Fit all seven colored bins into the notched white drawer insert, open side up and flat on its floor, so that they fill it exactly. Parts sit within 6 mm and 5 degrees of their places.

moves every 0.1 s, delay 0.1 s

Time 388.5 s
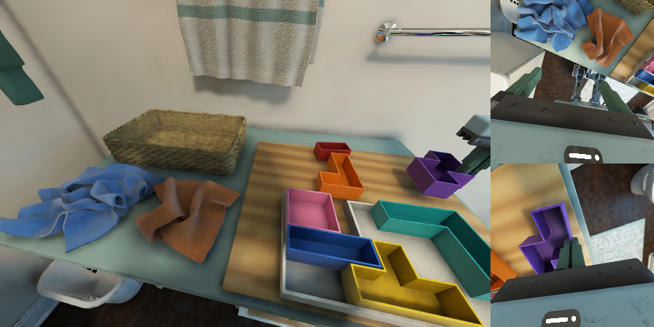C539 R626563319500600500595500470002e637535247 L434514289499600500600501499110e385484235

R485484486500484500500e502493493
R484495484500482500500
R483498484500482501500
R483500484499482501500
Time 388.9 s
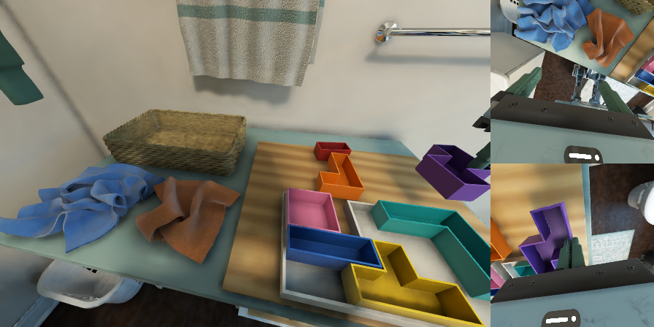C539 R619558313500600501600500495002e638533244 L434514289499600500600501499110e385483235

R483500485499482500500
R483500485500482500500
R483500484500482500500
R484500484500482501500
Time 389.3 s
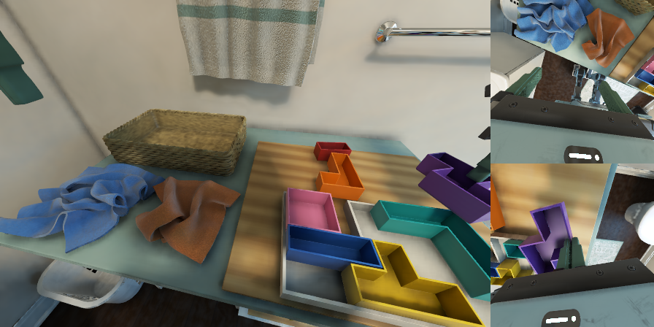C539 R612559306501600500597499523002e640534241 L434514289499600500600501499110e385483235

R483500485499481501500
R483500485499482500500
R483500484500482500500
R484500484500482501500
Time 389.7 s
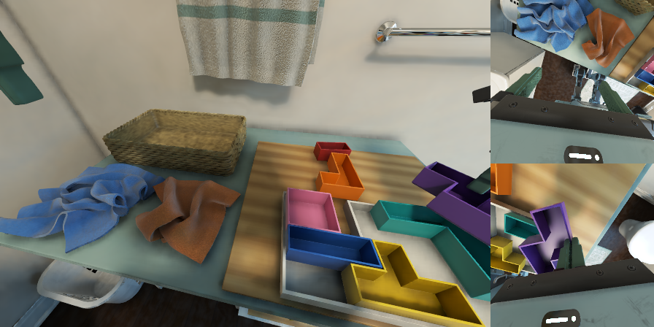C539 R604559299500600500587500549002e641535239 L434514289499600500600501499110e385483235

R483500484500482501500
R483500484500482500500
R483500484499481500500
R483499485499482500500e500497499
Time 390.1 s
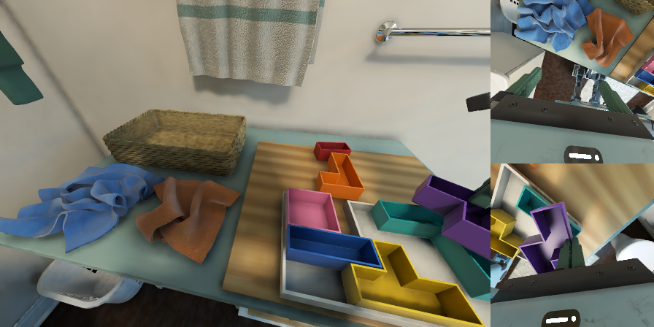C539 R597559292500600500570500571002e641535237 L434514289499600500600501499110e385483235

R483499485500482500500e500497499
R483500484500482501500e500497498
R484500484500482501500
R483500485500482501500
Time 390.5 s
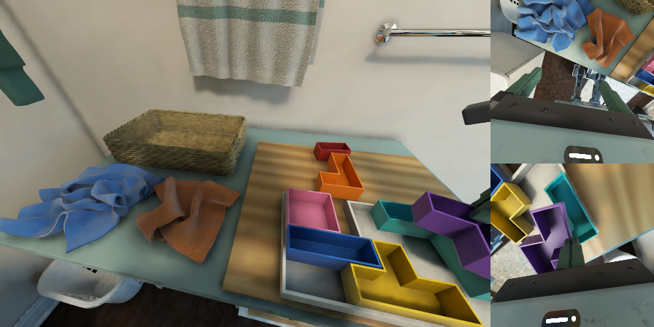C539 R589559286499600500548500588002e641534237 L434514290499600500600501499110e385484235

R483500485499482500500
R485501486499483500500
R487503487500485500500
R490505491500489500500
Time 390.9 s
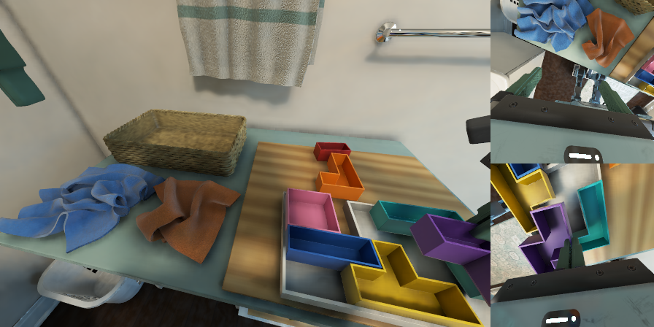C539 R583559280500600500524500597002e641534238 L434515290499600500600501499110e385484235

R494506495500494501500
R498504498
R500502499
hold
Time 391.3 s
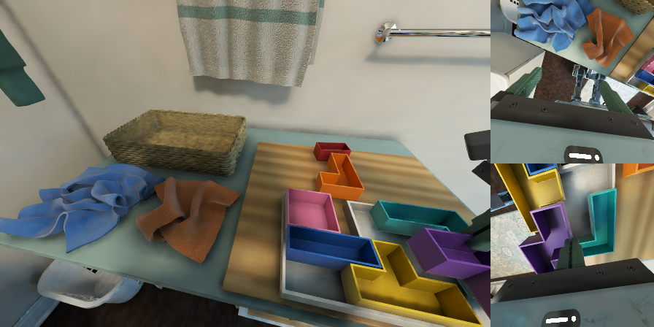C539 R581561278499600500519500598002e641535238 L434514290499600500600501499110e385484235

hold
hold
R500502500499500499500
R500505500
R500509500
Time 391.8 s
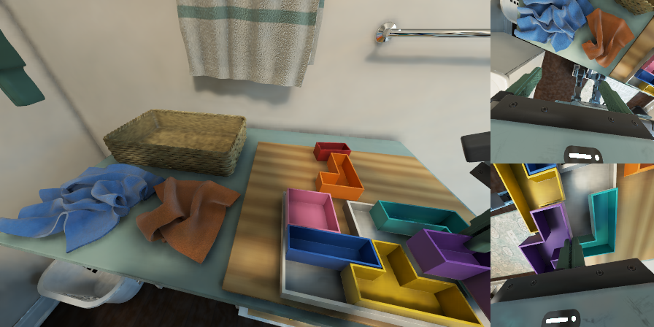C539 R581562278500600499519501598002e641535238 L434514290499600500600501499110e385484235

R500512500
R500516500
R500519500
R499518499
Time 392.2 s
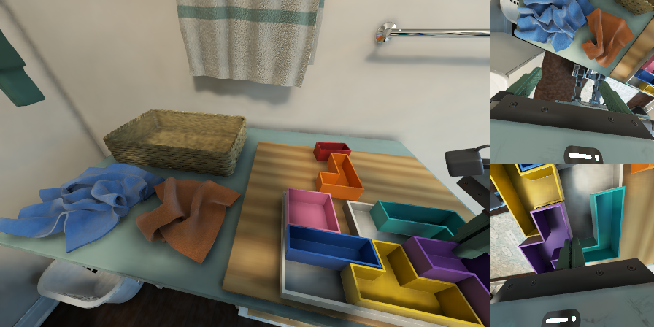C539 R581569278500600499519501598002e642537236 L434514290499600500600501499110e385484235

R499515499
R500510500
R500506500
R500503500
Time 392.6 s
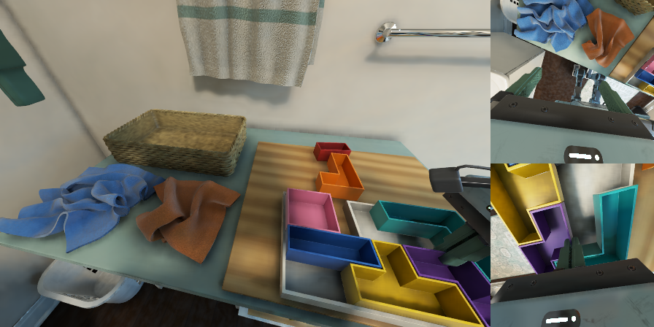C539 R581574278500600499519501598002e642539235 L434514290499600500600501499110e385484235

hold
hold
R500502500500500500520
hold
hold
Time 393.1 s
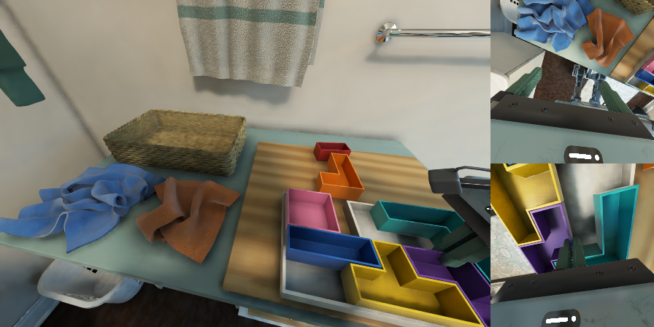C539 R581575278500600500519501598019e642539235 L434515290499600500600501499110e385484235

hold
R500496500
R500490500
R498481503
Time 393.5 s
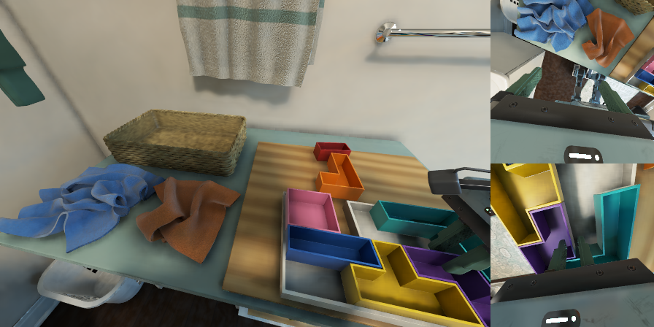C539 R581574278500600500519501598022e642539236 L434514290499600500600501499110e385484235

R494471509e493487515
R487473519e488483526
R480483530
R475494537
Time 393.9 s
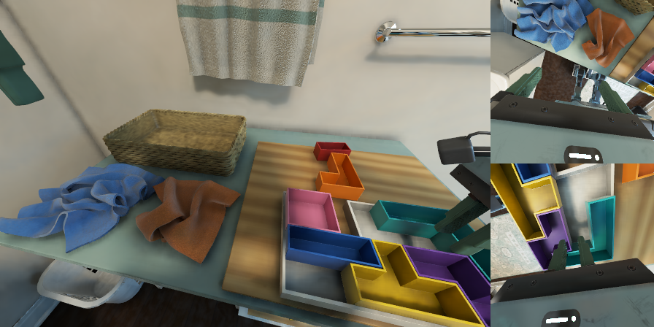C539 R577563284499600500519500598022e637533247 L434514290499600500600501499110e385484235

R473500540
R473501540
R473501540
R475503537e475495528
